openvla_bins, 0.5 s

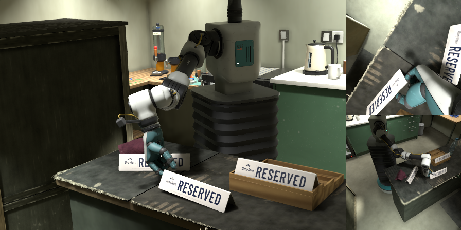R -7 166 1445, 68 61 -41, -32 75 58, 14, tips 15 26 124, 15 68 125, 6 44 74, -10 40 66, -21 40 60. Base. Camera 600, -5 -96 -26

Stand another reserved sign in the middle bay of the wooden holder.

125 107 123 122 140 100 8 128 132 128 129 123 128 128 128 128 128 128 128 128 128 128 128 128 128
